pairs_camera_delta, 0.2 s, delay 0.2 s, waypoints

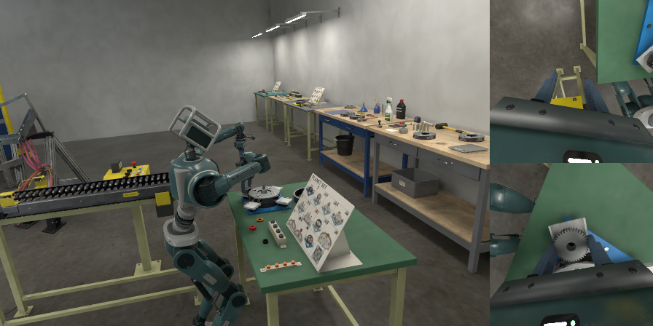R 9 156 2023, -3 93 36, 57 -28 78, 56. L -18 -37 2243, 7 95 29, -19 30 -93, 50. Base. Camera 819, -8 -95 -29

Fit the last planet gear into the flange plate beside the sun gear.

R: position x=+17 y=+16 z=-8 rotation rx=+0.0 ry=+0.0 rz=+0.1 grip=-10 | L: position x=+0 y=+0 z=+0 rotation rx=+0.3 ry=+0.2 rz=+0.0 | base forward=+0 left=+0 turn_left=+0.0
